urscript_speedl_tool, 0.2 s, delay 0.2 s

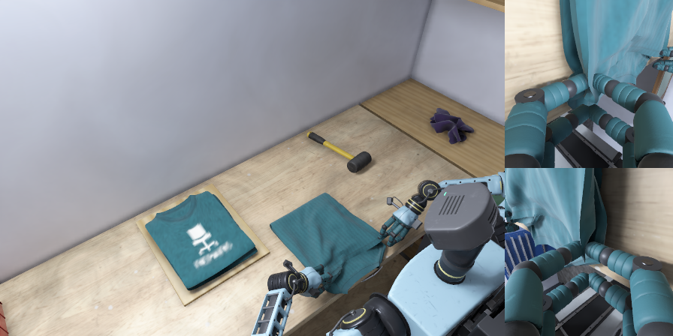R 409 1130 760, -60 68 -41, 58 73 36, 0, tips 19 -11 129, 19 4 127, -19 5 128, -19 -5 128. L 173 1126 611, 61 68 41, 54 -73 41, 0, tips 18 9 129, 19 -6 128, -19 -5 128, -19 5 128. Base. Camera 2049, -3 71 71, 100 5 0

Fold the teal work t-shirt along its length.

speedl(in_tool([0.000, 0.001, -0.006, 0.00, 0.00, 0.00]), a=5) # right
rq_move(255) # right
set_thumb([-0.003, -0.030, 0.024]) # right
set_index([0.000, 0.043, 0.039]) # right
set_middle([0.000, 0.043, 0.038]) # right
set_ring([0.000, -0.041, 0.035]) # right
speedl(in_tool([-0.001, 0.002, 0.001, 0.00, 0.00, 0.00]), a=5) # left
rq_move(255) # left
set_thumb([0.000, 0.038, 0.025]) # left
set_index([0.000, -0.049, 0.038]) # left
set_middle([0.000, -0.053, 0.046]) # left
set_ring([0.000, 0.052, 0.041]) # left
set_base([0.000, 0.000, 0.00])
